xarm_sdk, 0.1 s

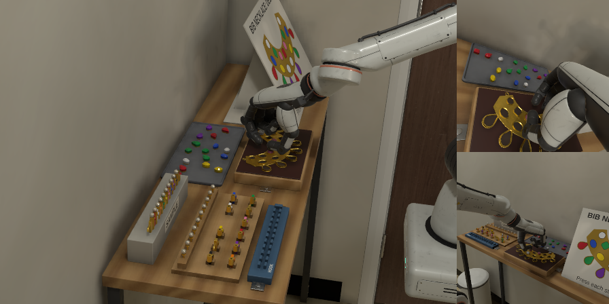R 531 16 889, 11 -5 -99, 86 -49 12, 3, tips 24 50 151, 25 87 157, 9 61 105, -14 57 94, -31 55 85. Base. Camera 338 1573 1685, 16 -87 -46, -98 -19 4
arm.set_servo_cartesian([530.8, 16.3, 888.7, 173.0, -0.3, 60.6])
arm.set_gripper_position(19)
arm.move_thumb(24.2, 49.9, 151.4)
arm.move_index(24.9, 86.9, 157.2)
arm.move_middle(9.1, 61.5, 105.3)
arm.move_ring(-14.0, 57.1, 93.9)
arm.move_little(-30.6, 55.3, 84.7)
base.move(0.0, 0.0, 0.0)

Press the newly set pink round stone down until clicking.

arm.set_servo_cartesian([531.3, 14.2, 888.1, 173.1, 0.2, 60.3])
arm.set_gripper_position(78)
arm.move_thumb(25.1, 40.3, 159.5)
arm.move_index(24.9, 87.8, 156.2)
arm.move_middle(9.0, 61.7, 105.7)
arm.move_ring(-14.1, 57.3, 93.3)
arm.move_little(-30.4, 55.9, 84.5)
base.move(0.2, -0.1, 0.0)
